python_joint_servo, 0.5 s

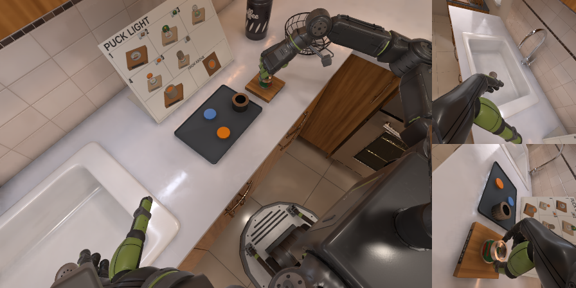R joints 88 55 -76 93 105 -64 -55, 541 -209 64, 34 -3 -94, 11 99 1, 26, tips 14 18 125, 15 73 126, 6 44 66, -10 42 58, -22 41 53. L joints 41 130 13 124 -72 89 -36, 304 375 351, 80 -19 -56, 0 -95 32, 96, tips 15 12 123, 21 -106 124, 4 -106 125, -13 -107 122, -28 -104 102. Torso joints 347. Base. Camera 183 267 684, 38 -24 -90, -62 -78 -5
right.servo_j([1.536, 0.959, -1.325, 1.621, 1.838, -1.112, -0.954])
right.gripper.move(0.026)
right.move_thumb(0.014, 0.018, 0.125)
right.move_index(0.015, 0.073, 0.126)
right.move_middle(0.006, 0.044, 0.066)
right.move_ring(-0.010, 0.042, 0.058)
right.move_little(-0.022, 0.041, 0.053)
left.servo_j([0.718, 2.268, 0.226, 2.171, -1.263, 1.550, -0.627])
left.gripper.move(0.096)
left.move_thumb(0.015, 0.012, 0.123)
left.move_index(0.021, -0.106, 0.124)
left.move_middle(0.004, -0.106, 0.125)
left.move_ring(-0.013, -0.107, 0.122)
left.move_little(-0.028, -0.104, 0.102)
torso.move(0.347)
base.move(0.000, 0.000, 0.000)

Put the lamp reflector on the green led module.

right.servo_j([1.517, 0.957, -1.328, 1.617, 1.837, -1.105, -0.960])
right.gripper.move(0.010)
right.move_thumb(0.014, 0.023, 0.124)
right.move_index(0.015, 0.068, 0.125)
right.move_middle(0.006, 0.045, 0.065)
right.move_little(-0.021, 0.041, 0.052)
